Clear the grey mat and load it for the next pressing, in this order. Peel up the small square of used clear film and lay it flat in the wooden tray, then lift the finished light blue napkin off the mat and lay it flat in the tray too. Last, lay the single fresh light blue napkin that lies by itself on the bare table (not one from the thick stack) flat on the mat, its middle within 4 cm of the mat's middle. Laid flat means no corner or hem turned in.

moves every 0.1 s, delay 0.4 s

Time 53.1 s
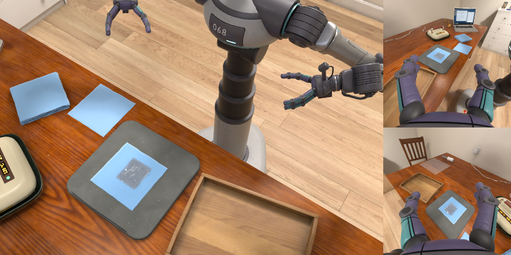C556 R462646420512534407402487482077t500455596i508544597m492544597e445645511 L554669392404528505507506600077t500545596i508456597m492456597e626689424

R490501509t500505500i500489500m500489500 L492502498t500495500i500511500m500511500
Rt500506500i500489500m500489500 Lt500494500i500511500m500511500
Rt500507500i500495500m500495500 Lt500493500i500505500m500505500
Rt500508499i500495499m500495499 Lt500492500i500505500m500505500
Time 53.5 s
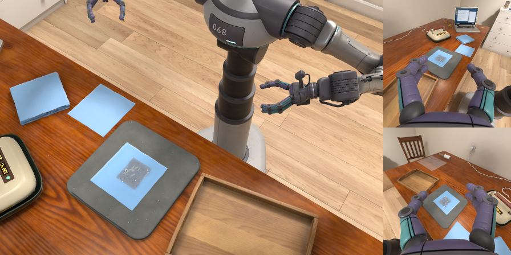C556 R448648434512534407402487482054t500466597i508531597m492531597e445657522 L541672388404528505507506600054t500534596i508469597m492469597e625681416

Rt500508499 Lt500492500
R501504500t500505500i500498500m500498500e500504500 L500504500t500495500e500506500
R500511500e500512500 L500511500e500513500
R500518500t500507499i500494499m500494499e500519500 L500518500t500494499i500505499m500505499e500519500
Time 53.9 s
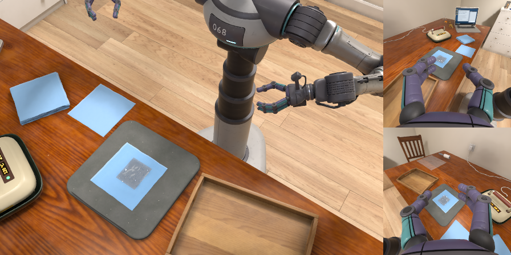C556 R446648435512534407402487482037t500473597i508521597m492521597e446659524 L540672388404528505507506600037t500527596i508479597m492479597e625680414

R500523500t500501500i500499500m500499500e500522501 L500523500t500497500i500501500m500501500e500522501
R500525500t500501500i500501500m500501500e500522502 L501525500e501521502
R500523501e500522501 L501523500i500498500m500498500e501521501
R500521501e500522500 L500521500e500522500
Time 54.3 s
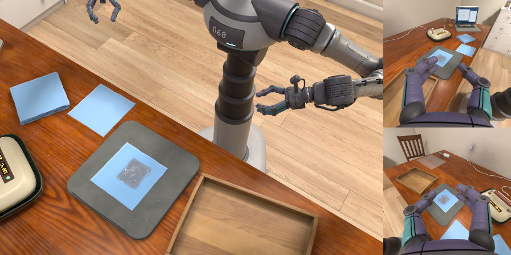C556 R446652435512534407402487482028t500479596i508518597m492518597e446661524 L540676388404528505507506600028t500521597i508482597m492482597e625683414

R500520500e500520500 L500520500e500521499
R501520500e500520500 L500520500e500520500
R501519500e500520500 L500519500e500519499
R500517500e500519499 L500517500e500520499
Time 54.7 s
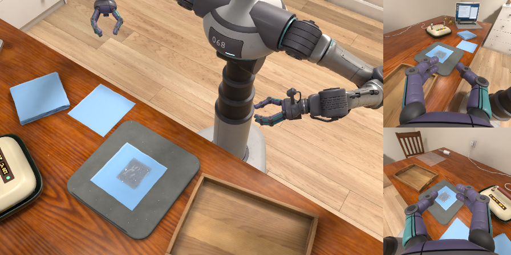C556 R446662435512534407402487482026t500481596i508518597m492518597e446671524 L541686388404528505507506600025t500519596i508482597m492482597e625692415

R500512500e499516498 L500512500e499517498
L500505500
hold
hold
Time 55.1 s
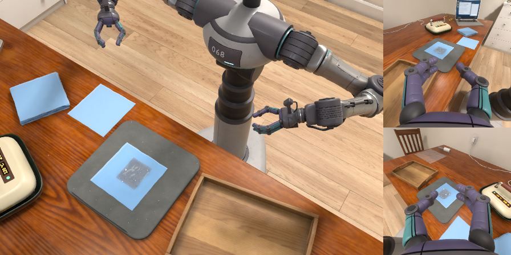C556 R447671435512534407402487482026t500481596i508518597m492518597e446680524 L540695388404528505507506600025t500519596i508482597m492482597e625701415

hold
hold
hold
L499498498501500500500
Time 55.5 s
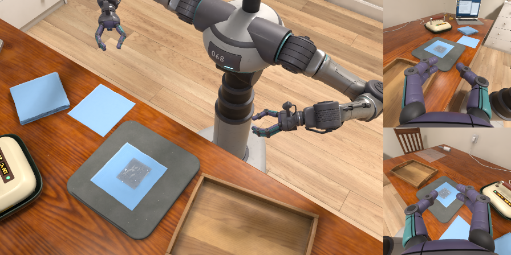C556 R447673435512534407402487482026t500481596i508518597m492518597e446684524 L540697388404528505507506600026t500519596i508482597m492482597e625706414

L497496496503499501500
L494494493504499502500
L492491490506498503500e497483490
L489488486508497503500e497478488
L484486483509497504500
L480485480511496505500
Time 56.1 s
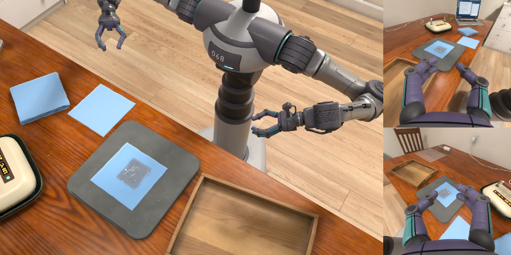C556 R447674435512534407402487482026t500481596i508518597m492518597e446684524 L540697387404527505506504600026t500519596i508482597m492482597e625705413

L475485477513494505500
L470485474513492505500
L464487472514491505500e471474476
L458490472516490505500
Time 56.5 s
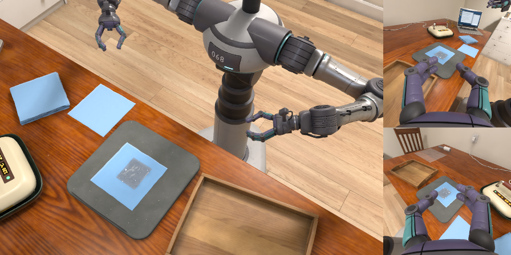C556 R447674435512534407402487482026t500481596i508518597m492518597e446685524 L535692381402522504503493600026t500519596i508482597m492482597e622696407

L453494473518488505500
L449500475518487504500
L446507478519486503500
L444514483520485502500
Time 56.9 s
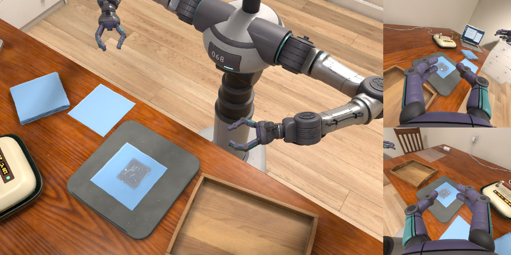C556 R447674435512534407402487482026t500481596i508518597m492518597e446685524 L521685370401514497493472596025t500519596i508482597m492482597e612684398

L444522489520485501500
L446530497521485499500e444508494
L448536505522485497500e445514499
L452541512522486495500e446516504
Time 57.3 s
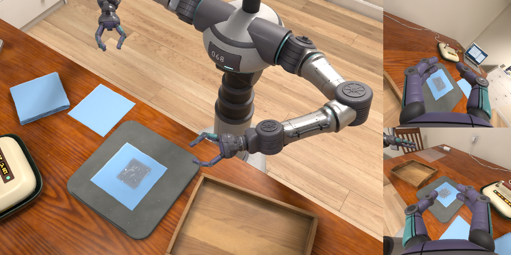C556 R446674435512534407402487482026t500481596i508518597m492518597e446685524 L499685358402511482478446581025t500519596i508482597m492482597e592677388

L458544519522486494500e450516509
L466544522525483494500e455520512
L475543522528479494500e461521515
L485541523528478492500e468521515
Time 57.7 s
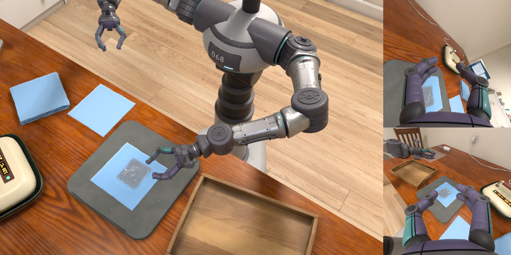C556 R446674435512534407402487482026t500481596i508518597m492518597e446685524 L474698356409522465462424553025t500519596i508482597m492482597e566680385

L493538525526480490500e473519515
L498534526523483490500e480517514
L500529526520487491500e485514512
L501522523516491492500e489510510
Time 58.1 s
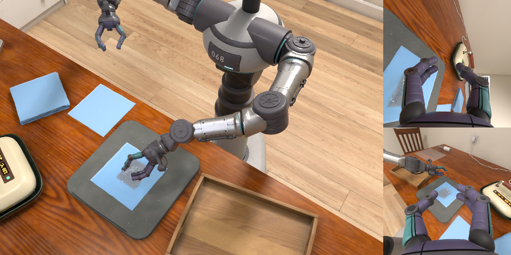C556 R446674435512534407402487482026t500481596i508518597m492518597e446685524 L459718365423545456446416509025t500519596i508482597m492482597e546688390

R500499500 L501514517511494494500e491506508
L501508510506497496500e495504505
L501503504
hold
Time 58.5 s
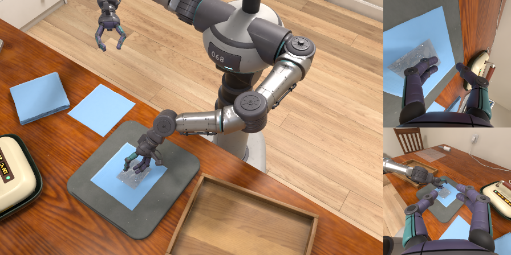C556 R446674435512534407402487482026t500481596i508518597m492518597e446685524 L457734376443571459438430465025t500519596i508482597m492482597e537696396

hold
L497505500
L495511500
L497513500
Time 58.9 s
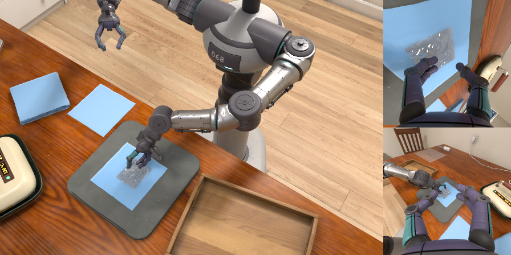C556 R446674435512534407402487482026t500481596i508518597m492518597e446685524 L458739381450579464436439454025t500519596i508482597m492482597e534698399

L499511500
L500506500
hold
hold
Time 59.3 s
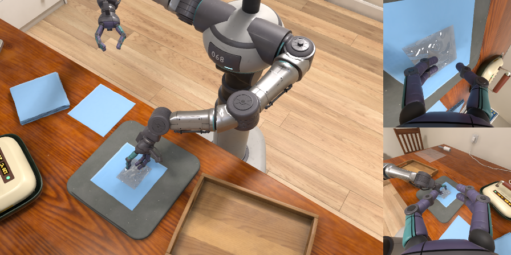C556 R446674435512534407402487482026t500481596i508518597m492518597e446685524 L457741381450579464436438454025t500519596i508482597m492482597e533700400

hold
L502501503i500498501m500498501
L505501507
L509500513i500497501m500497501
L512500518i500496501m500496501
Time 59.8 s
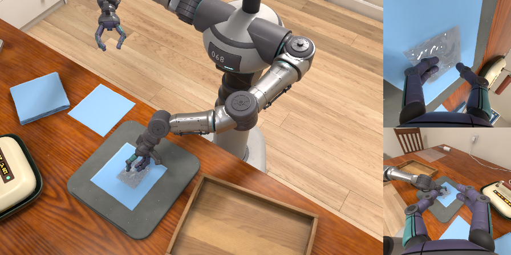C556 R446674435512534407402487482026t500481596i508518597m492518597e446685524 L456744382450579464436438454024t500519596i508483596m492483596e533701401

L513501519i500495501m500495501
L514501519
L514501520501500500500m500494501
L514501520i500494501
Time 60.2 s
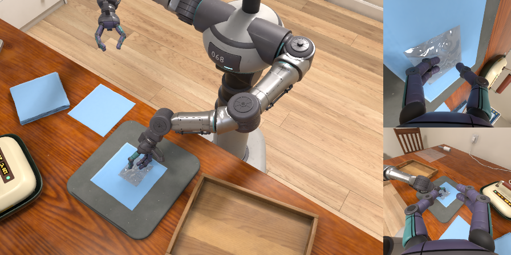C556 R446674435512534407402487482026t500481596i508518597m492518597e446685524 L458744385450579464436438454023t500519596i508484596m492484596e535701399

L513501520m500493501
L513501520i500493501
L514501520
L514502520i500494501m500494501
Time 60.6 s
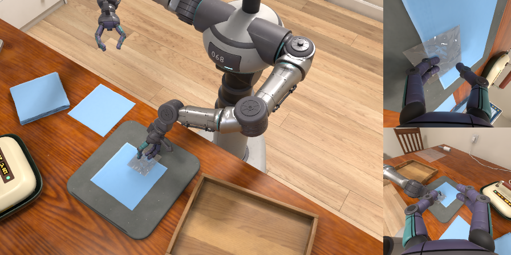C556 R446674435512534407402487482026t500481596i508518597m492518597e446685524 L464744393450579464436438454023t500519596i508484597m492484596e539700395

L511502516i500493501
L508501511m500493501
L504501506500500500500i500492501m500492501
hold
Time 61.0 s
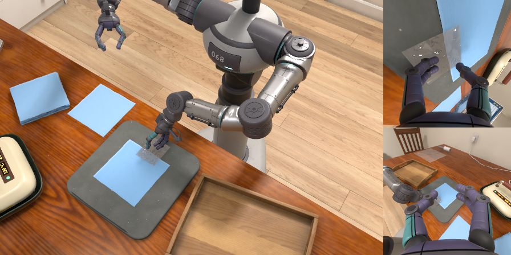C556 R446674435512534407402487482026t500481596i508518597m492518597e446685524 L470744402450579465436438454024t500519596i508483597m492483597e541700394

Li500492501m500492501
hold
L500499500i500491501
L500497500m500491501
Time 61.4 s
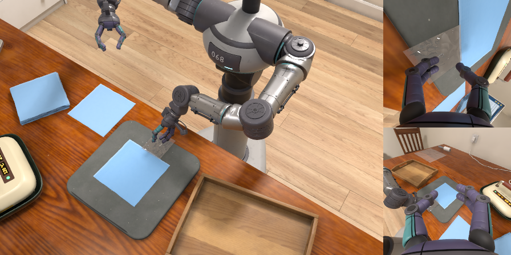C556 R446674435512534407402487482026t500481596i508518597m492518597e446685524 L474744407450579464436438454024t500519596i508483597m492483597e542700393

L500496500
L500495500m500495500
L501495501500499500500i500498500m500498500
L506497509501493499500i500504500m500504500
L512499517503487497500i500506499m500506499
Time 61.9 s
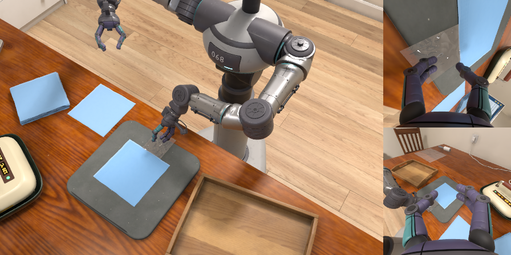C556 R446674435512534407402487482026t500481596i508518597m492518597e446685524 L474743407450579464436438454028t500519596i508479597m492479597e542700393

L515502520503485497500i500506499m500506499
L514505519503485497500
L509508512503485497500m500502500
L503511504503486497500
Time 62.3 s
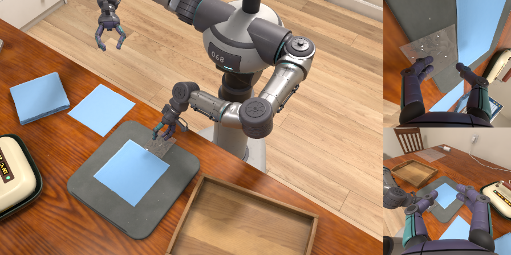C556 R446674435512534407402487482026t500481596i508518597m492518597e446685524 L475742409452579463438439451032t500519596i508476597m492476597e541699394

L501511500502491498500
L500510499501497499500
hold
L500502500
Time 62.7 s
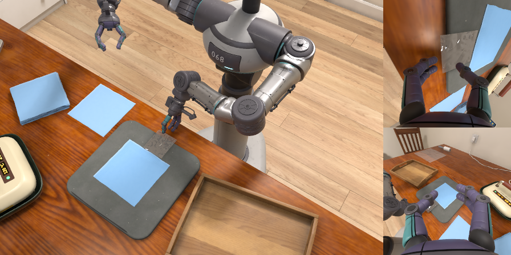C556 R446674435512534407402487482026t500481596i508518597m492518597e446685524 L480744416465583457448445435026t500519596i508481597m492481596e537701397

hold
Li500498501m500498501
Lm500497501
L497500495i500497501
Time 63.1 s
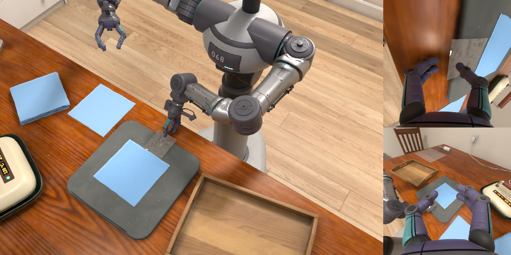C556 R446674435512534407402487482026t500481596i508518597m492518597e446685524 L481748416470585456453447429024t500519596i508483596m492483596e535703399

L494500490499501500500m500496501
L493500488i500497501
L494500489
L495500492i500497501m500496501
L496500494
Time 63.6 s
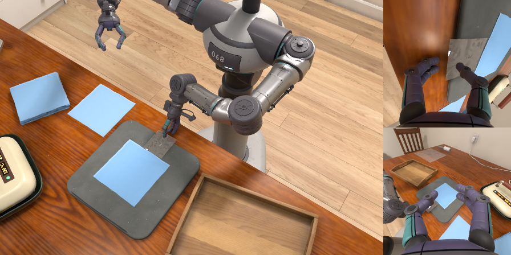C556 R446674435512534407402487482026t500481596i508518597m492518597e446685524 L480748415471585456453447430024t500519596i508483596m492483596e535703399

L497500496i500497501
L499499498
Lm500498501
L500500499
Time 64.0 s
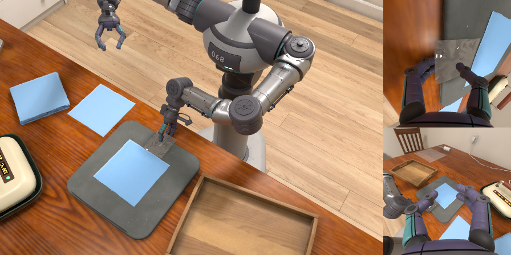C556 R446674435512534407402487482026t500481596i508518597m492518597e446685524 L477748411470585456452447430025t500519596i508482597m492482597e536703399

hold
Li500499500
L500500500m500499500
L500499501
L501498502t500497500i500502500m500502500
L502498502t500494500i500506500m500506500
L502498502t500494500
L502498503t500494500i500506500m500506500
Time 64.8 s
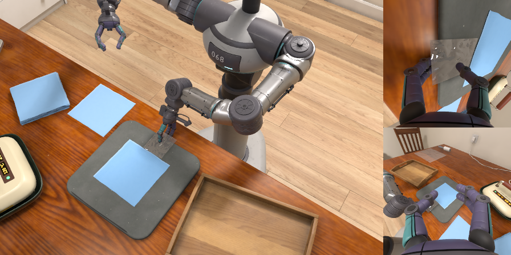C556 R446674435512534407402487482026t500481596i508518597m492518597e446685524 L477747410470585456452447430027t500519596i508480597m492480597e536702398

L502498503t500494500i500506500m500506500
L502498502t500494500i500506500m500506500
L501499502t500494499i500506499m500506499
L501499502t500494499i500506499m500506499
